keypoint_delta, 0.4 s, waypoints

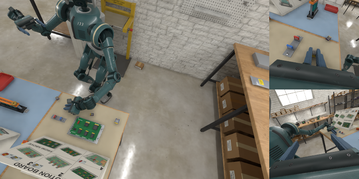R -598 611 838, 85 7 -53, -53 4 -85, 110. L -348 861 387, -82 56 9, 12 1 99, 14. Base. Camera 888, 11 83 55, 99 -13 0

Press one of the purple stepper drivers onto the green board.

L500492500498500487501500514
